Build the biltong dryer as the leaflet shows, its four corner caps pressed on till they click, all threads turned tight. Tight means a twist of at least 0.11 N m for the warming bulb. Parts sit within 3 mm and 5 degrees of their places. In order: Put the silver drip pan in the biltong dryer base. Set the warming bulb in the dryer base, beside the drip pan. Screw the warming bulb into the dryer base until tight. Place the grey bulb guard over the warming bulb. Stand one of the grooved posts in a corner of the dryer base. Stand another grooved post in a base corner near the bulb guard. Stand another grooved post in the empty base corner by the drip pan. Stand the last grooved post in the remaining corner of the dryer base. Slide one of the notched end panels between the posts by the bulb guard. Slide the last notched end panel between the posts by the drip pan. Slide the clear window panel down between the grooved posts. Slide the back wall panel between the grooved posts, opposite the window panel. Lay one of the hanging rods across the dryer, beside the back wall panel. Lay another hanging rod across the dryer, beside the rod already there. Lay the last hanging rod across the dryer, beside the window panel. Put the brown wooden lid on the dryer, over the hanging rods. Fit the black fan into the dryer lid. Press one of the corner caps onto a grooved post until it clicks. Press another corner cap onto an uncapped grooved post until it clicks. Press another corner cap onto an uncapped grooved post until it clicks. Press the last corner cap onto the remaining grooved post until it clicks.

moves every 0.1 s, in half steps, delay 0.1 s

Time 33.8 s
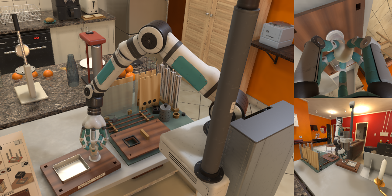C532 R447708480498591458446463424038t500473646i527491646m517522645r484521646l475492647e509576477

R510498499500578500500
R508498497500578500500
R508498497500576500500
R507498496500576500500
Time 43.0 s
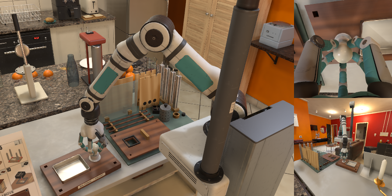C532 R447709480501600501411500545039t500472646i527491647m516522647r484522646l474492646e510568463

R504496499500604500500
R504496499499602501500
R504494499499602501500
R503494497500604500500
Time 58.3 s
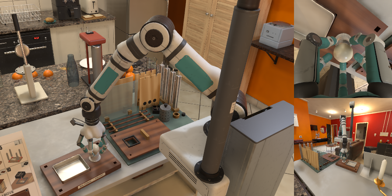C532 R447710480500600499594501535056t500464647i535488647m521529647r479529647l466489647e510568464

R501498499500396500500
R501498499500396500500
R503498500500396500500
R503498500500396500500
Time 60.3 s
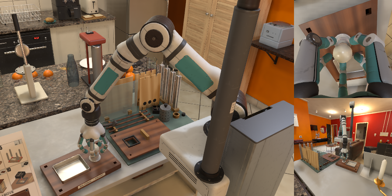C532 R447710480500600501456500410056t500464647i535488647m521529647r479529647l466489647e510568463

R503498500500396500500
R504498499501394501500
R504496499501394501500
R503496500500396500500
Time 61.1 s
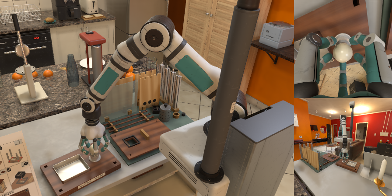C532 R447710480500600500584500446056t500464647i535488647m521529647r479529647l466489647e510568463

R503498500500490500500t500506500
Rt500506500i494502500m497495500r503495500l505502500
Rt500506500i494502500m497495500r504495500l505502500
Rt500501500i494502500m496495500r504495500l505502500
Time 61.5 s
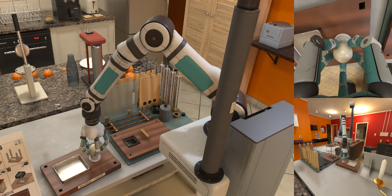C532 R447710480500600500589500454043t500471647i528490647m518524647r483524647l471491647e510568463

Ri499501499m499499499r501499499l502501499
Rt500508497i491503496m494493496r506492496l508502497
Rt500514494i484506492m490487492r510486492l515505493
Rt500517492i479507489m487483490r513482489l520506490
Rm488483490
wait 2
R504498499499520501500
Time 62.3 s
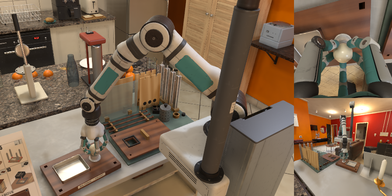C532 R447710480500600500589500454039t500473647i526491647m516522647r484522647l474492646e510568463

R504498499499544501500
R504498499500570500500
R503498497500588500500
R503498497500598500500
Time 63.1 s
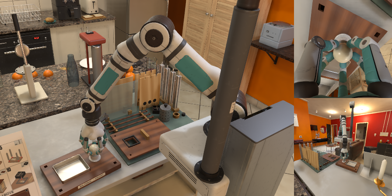C532 R447711480499600501504501400039t500472647i526491647m516522646r484522647l474492646e510568463

R504498499500606500500
R504498499500606500500
R504498499500606500500
R504498499500606500500
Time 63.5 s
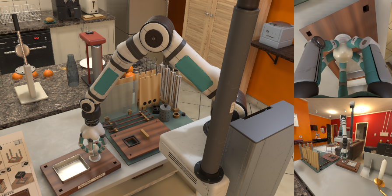C532 R447711480500600501432501427039t500473647i526491647m516522646r484522647l474492646e510568463

R504498499500606500500
R504498499500606500500
R504498499500606500500
R504498499500606500500
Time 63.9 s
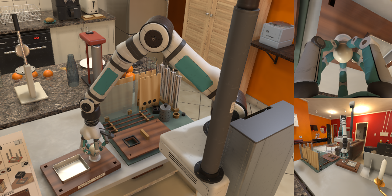C532 R447711480500600501400500498039t500473647i526491647m516522646r484522647l474492646e510569463

R504498499500606500500
R504498499500606500500
R504498499500606500500
R504498499499606501500
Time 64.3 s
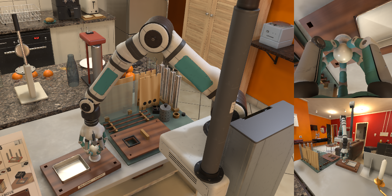C532 R447711480501600501428500570039t500473647i526491647m516522646r484522647l474492646e510569463

R504498499499604501500
R504496499499590499500
R504496499499570499500
R504496499500552500500
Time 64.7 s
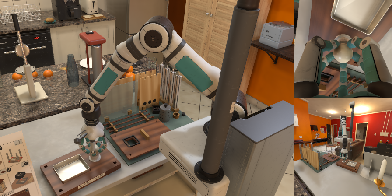C532 R447711480501600499494501600039t500473647i526491647m516522647r484522647l474492646e510569464

R504496499500538500500
R503496497500532500500
R503496497500530500500t500515493r511481489
R504496499500530500500
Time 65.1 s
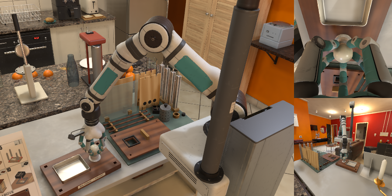C532 R447711480501600499527500596039t500473647i526491647m516522646r485522647l474492646e510569464

R504498499500530500500
R503498497500530500500
R503496497500530500500
R504496499500530500500
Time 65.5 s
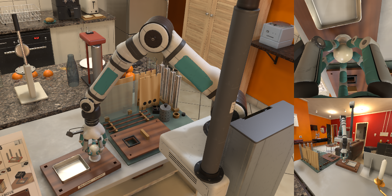C532 R447711480500600500548500588039t500473647i526491647m517522646r485523647l474492646e510569464

R504496499499530501500
R503496497499530501500i481508490l519503490
R503496497500530500500
R503496497500526500500
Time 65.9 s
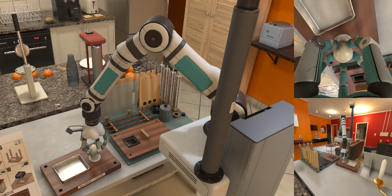C532 R447711480500600499566501575039t500473647i526490647m518521646r486523647l474493646e510569464

R503498500500498500500i481510490m484486490r507479489l519501491
R503498500i481512490m482487490r505478489l519499491
hold
hold
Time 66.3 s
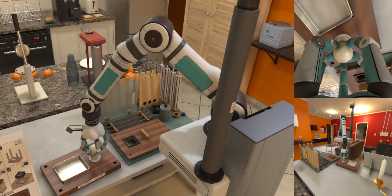C532 R447711480500600499569500573039t500473647i526490647m518521646r486523647l474493646e510569464

hold
R504498499500512500500
R504498499500520500500i482512490l519499491
R503498497500524500500
R503498500500526500500i482514490m481488490r504478490l519497492
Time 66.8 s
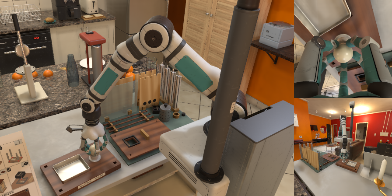C532 R447711480500600499573500568039t500473647i526489647m519520646r487523646l474494646e510569464

R503498500500524500500
R503498500500520500500i483517490m479490490r502476490l520495492
R504498499500514500500i484519489m478490489r501475489
Ri485520490m478491490l521493491
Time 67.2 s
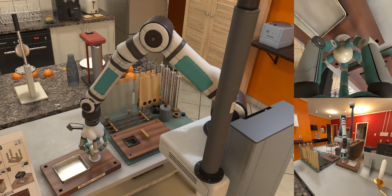C532 R447711480500600500581500558039t500473647i524487646m520519646r488524646l473495646e510569464

Rm477492490r500474489l522492491
hold
Rt501511495i487513492m484491492r504481492l517497493
Rt500504498i496505498m494498498r501493498l506498498
Rt500499500i500499500m501500500r500501500l499500500
Ri501500500m500501500r499500500
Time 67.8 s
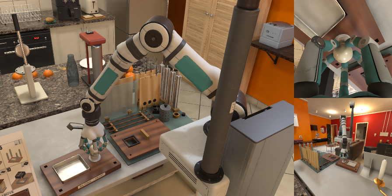C532 R447711480500600499582501557039t500472647i525487647m520519646r488525647l473495646e510569464

Rm500501500r499500500l499499500
Rt500499500i501501500r498500500
R503498500t500497500i502501500m500503500r497502500l497498500
Rt500493499i507501499m501507499r493505499l494497500
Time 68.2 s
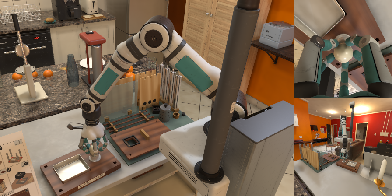C532 R447711480500600500583500555043t500470647i527486647m522520647r487526647l472494646e510569463

Rt500493499i510501499m502510499r492505499l493496500
Rt500495500i507502500m501507500r494503500l495496501
Rm500504500
Rl499498500
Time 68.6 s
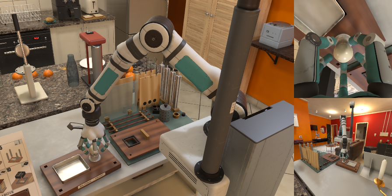C532 R447711480500600500584500555057t500463646i535487646m523529646r480530646l465491646e510569463

Rm499501501r499499500l500499500
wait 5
R503494500
R503472500
R504450499t500502500i498501500m498498500r501499500l502500500
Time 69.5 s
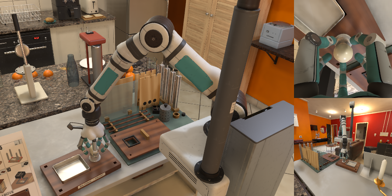C532 R447711480500600500584500555059t500462647i536488647m522530647r478530646l465489647e510569463

R510440504500496500500t500506500i495502500m496495500r503496500l505501500
R517446511500490500500t500509500i492503500m494493500r505493500l508503500
R532458527500482500500t500510500i490503500m494491500r506491500l510503500
R548470543500474500500t500505500i493502500m496495500r506492500l505502500
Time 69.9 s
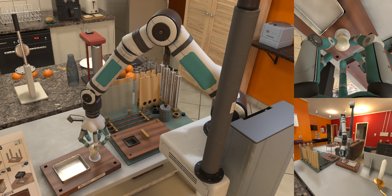C532 R449700481500600500582501558049t500468647i532490647m519526647r480527647l469490647e516562463

R565478560500466500500t500505500i495502500m496495500r503496500l505502500
R575482572500462500500t500502499i498501499m498497498r501499499l503501499
R580486578500460500500t500507497i492503496m494492495r504494496l509503496
R580490578500458500500t500502500i497501500m499499500r501499500l503501500
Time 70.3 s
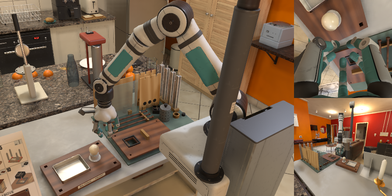C532 R461695493499600499566501575034t500475647i525492647m514520647r485520647l475492647e525556467

R580492578501458499500t500503499i495501498m497496498r503496498l505501498
R580492578501458499500t500506498i490503496m494492496r506492496l509503496
R582494579501458499500t500499501i502499501m501501501r499502501l498499501
R582496579501458499500t500501500i498501500m499499500r501499500l502501500
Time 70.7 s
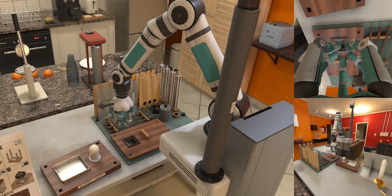C532 R478693510500600499539501592022t500480645i518494644m510514644r489515644l482494644e534553474

R582496579501458499500t500496502i506498503m505506503r496505503l494498503
R580496581500458500500m503504502r498503502
R579496579500458500500m503504502
R579496579503458500500
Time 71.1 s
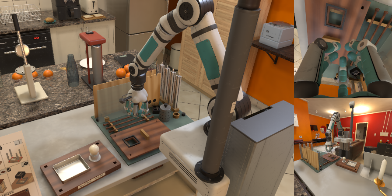C532 R496693528500600499509501600027t500478646i520494646m512517645r487517645l480494646e542552481

R580494581503458500500
R582494579501458499500
R582496579501458499500
R579496579501458499500
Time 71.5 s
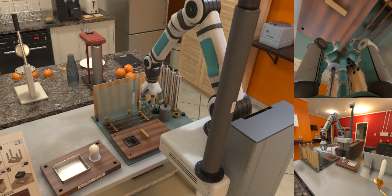C532 R513692545500600499477501597029t500477646i521493646m513518646r487518646l479493646e549553489

R576494579501458499500
R572492575501460499500
R558494561501468499500
R542494543501478499500
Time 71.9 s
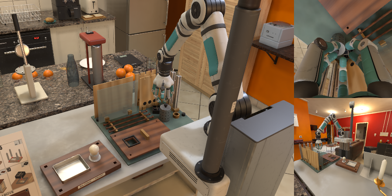C532 R529691563500600499449501586029t500477646i521493646m513518646r487518646l479493646e555556496

R521496521
R506496506500496500500
hold
R503500497
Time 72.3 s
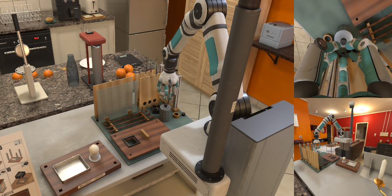C532 R534691569500600499440501580029t500477646i521493646m513518646r487518646l479493646e558557499

R503502497
R501516499
R500532497503500500500
R500546497
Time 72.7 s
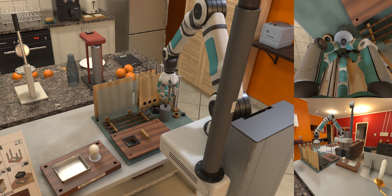C532 R534692568500600499440501580029t500477646i521493646m513518646r487518646l479493646e557558500

R500550497
R501544499
R501532499
R501516499
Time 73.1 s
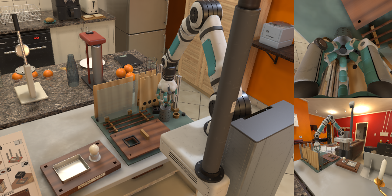C532 R534702568500600500440500580029t500477646i521493646m513518646r487518646l479493646e555563505

hold
hold
Rt500501500i499500500m499499500r501499500l501500500
Rt500505500i496501500m497496500r502496500l504501500
hold
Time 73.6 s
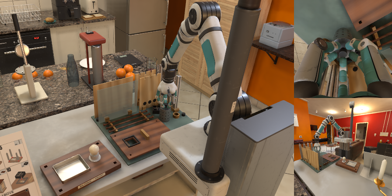C532 R534705568500600500440500580028t500478646i521493646m513518647r487518646l479493646e555564506

Rt500505500i496501500m497496500r503496500l504501500
Rt500505500i496501500m497496500r503496500l504501500
Rt500505500i496501500m497496500r503496500l504501500
Rt500499500i496502500m498497500r503496500l504502500
